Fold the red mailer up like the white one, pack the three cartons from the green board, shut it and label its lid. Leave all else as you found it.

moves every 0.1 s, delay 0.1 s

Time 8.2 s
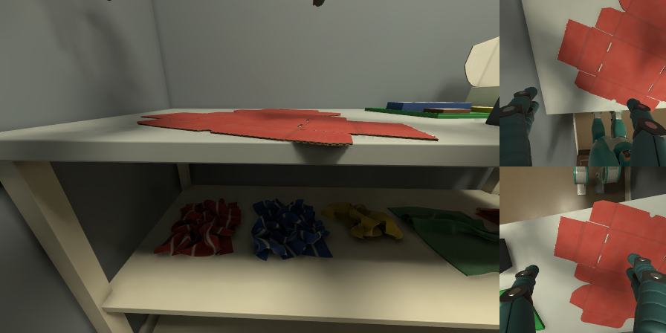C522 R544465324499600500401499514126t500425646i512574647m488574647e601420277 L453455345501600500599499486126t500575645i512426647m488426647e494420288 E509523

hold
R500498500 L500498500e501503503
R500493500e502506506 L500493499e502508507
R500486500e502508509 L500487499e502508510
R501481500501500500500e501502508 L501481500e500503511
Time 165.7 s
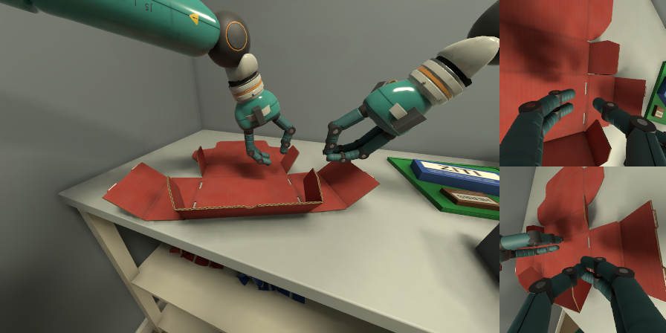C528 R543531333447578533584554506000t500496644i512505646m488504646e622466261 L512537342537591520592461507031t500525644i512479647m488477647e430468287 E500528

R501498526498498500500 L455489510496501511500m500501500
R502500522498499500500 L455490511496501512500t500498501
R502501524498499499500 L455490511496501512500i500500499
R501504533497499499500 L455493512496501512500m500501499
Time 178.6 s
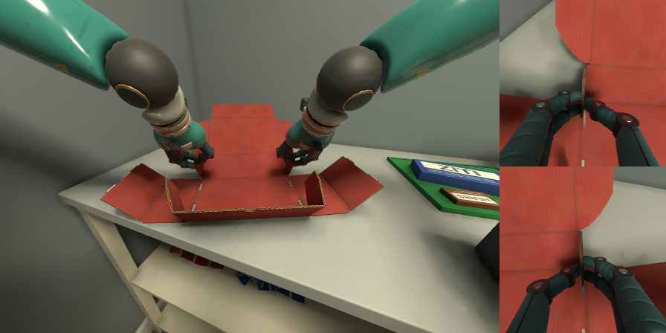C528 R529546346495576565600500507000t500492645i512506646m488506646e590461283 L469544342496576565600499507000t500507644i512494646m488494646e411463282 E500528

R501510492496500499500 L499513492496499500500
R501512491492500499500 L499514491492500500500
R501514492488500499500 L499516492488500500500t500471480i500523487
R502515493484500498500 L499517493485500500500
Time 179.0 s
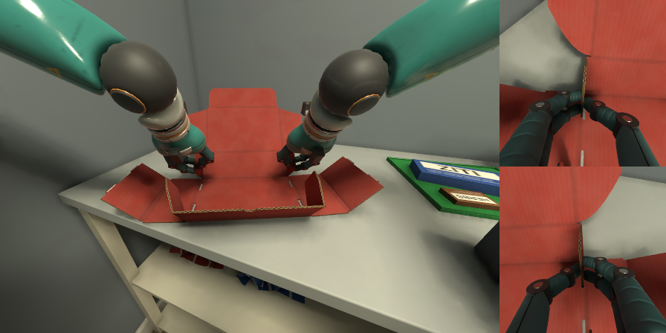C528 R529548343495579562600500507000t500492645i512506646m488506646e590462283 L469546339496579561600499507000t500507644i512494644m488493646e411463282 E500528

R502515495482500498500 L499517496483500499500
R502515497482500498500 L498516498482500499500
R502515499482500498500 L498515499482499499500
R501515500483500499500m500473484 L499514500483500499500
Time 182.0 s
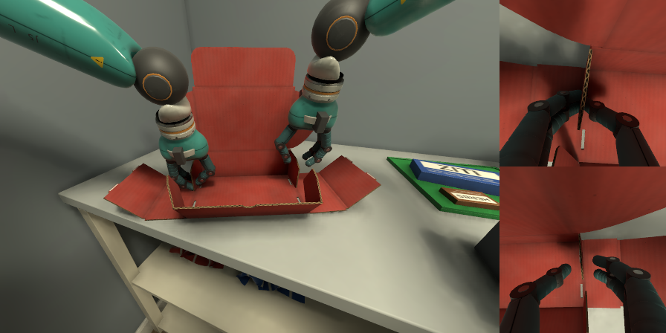C528 R531538339497595531600500507039t500471645i512527647m488527647e588451283 L470554335498594533600500507000t500505642i512493644m488491648e414464283 E500528

R536487495497500512500i500503500
R546493493496500515500
R548496493496500515500i500501500
R548499494497501514500
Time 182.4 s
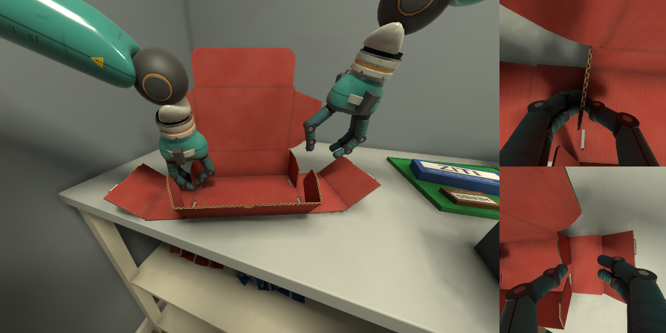C528 R545533336481594527598518506043t500469645i512529647m488530647e604451275 L469554335498594533600500507000t500505642i512493644m488491648e414464283 E500528

R548502496497501513500e537509469
R549507499498500511500e529511473 Le504504502
R547512502499500509500
R545516503499500507500
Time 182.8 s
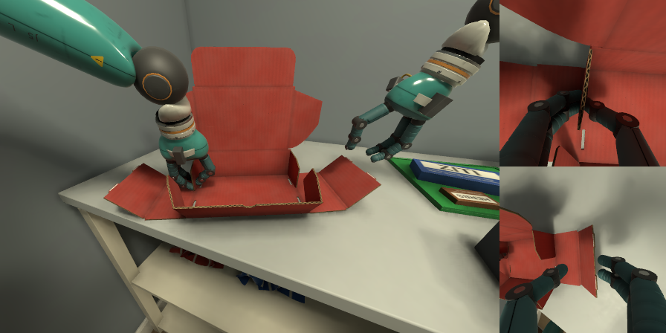C528 R568535335463589525593537505043t500469645i512530647m488530647e623456259 L470554335498594533600500507000t500505642i512493644m488491648e414464283 E500528

R541521503499499506500
R527525503499499504500
R511529502
R501531502
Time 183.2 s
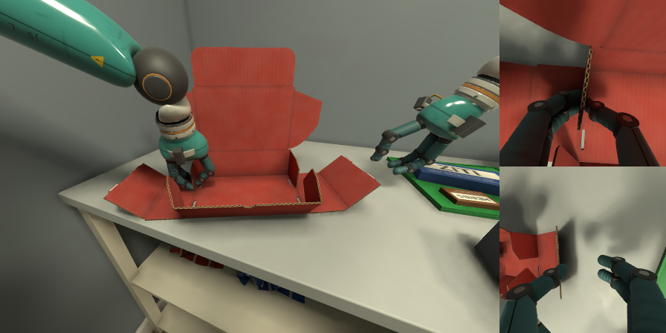C528 R579544335457587523590544505043t500469645i512530647m488530647e626464256 L470554335498594533600500507000t500505642i512493644m488491648e414464283 E500528

R499530501500500500500
R499520501
hold
hold
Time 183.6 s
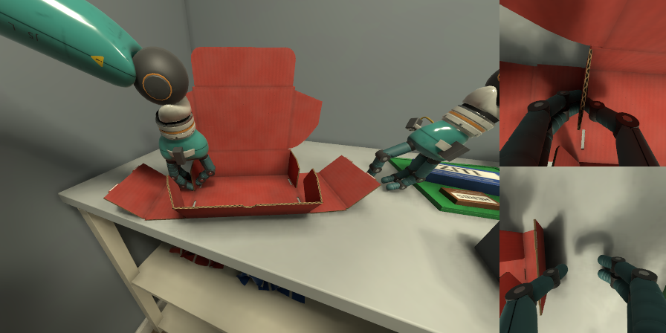C528 R579552335456587524590544505043t500469645i512530647m488530647e626469257 L470554335498594533600500507000t500505642i512493644m488491648e414464283 E500528

hold
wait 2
R500503503
hold
hold
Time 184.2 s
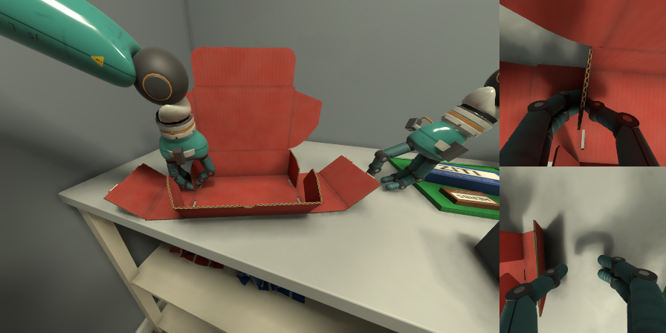C528 R579553336457587524590544505043t500469645i512530647m488530647e625469258 L470554335498594533600500507000t500505642i512493644m488491648e414464283 E500528

hold
R492501501
R483501501
R479499500499500503500
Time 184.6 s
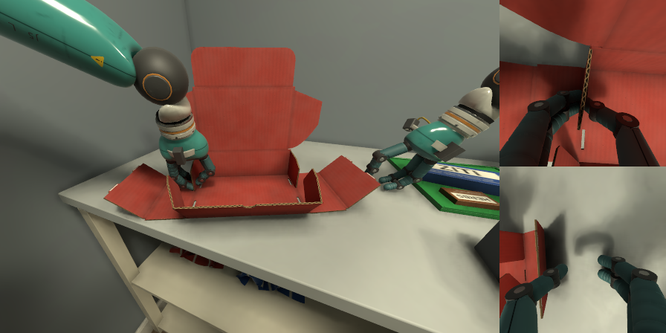C528 R577552335457587524590544505043t500469645i512530647m488530647e625469258 L470554335498594533600500507000t500505642i512493644m488491648e414464284 E500528

R480496500499500506500
R480494500500500509500e500501501
R478494501500500511500t500499501e500504500
R478496501499500511500
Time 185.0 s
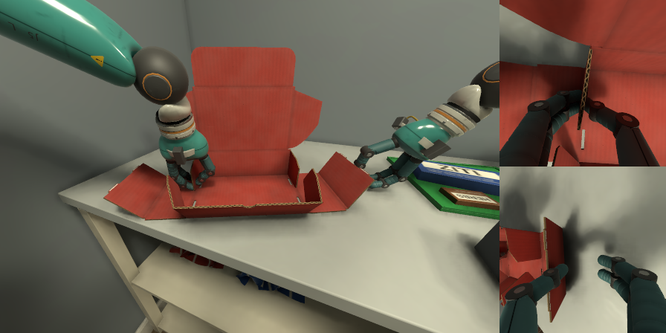C528 R567549335446581523584554505043t500469645i512530647m488530647e624470259 L470554335498594533600500507000t500505642i512493644m488491648e414463284 E500528

R477498501499500512500
R476502500499500512500
R476505500499500512500t500499500
R478507500499500513500
